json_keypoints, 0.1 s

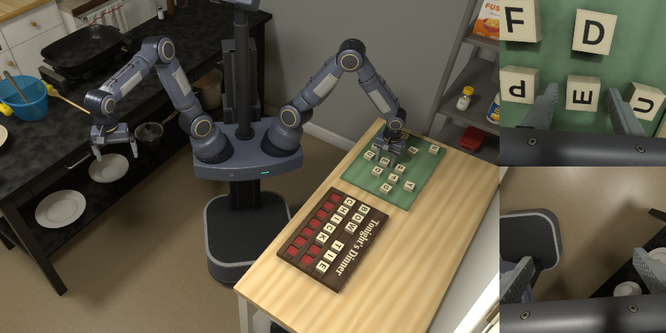R 311 -464 299, 0 0 -100, 0 -100 0, 110. L 210 556 30, 0 0 -100, -65 -76 0, 54. Base. Camera 1422 -132 1338, -69 7 -72, 12 99 -2
{"right": {"points": [311.5, -464.5, 418.9, 311.3, -399.4, 298.9, 311.3, -529.4, 298.8]}, "left": {"points": [210.0, 555.0, 149.9, 186.1, 527.4, 29.8, 234.1, 583.7, 30.1]}, "base": [0.0, 0.0, 0.000]}

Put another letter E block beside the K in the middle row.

{"right": {"points": [311.3, -464.6, 418.9, 311.1, -399.5, 299.0, 311.2, -529.5, 298.8]}, "left": {"points": [210.7, 555.2, 150.3, 196.6, 538.9, 30.3, 224.8, 572.5, 30.4]}}
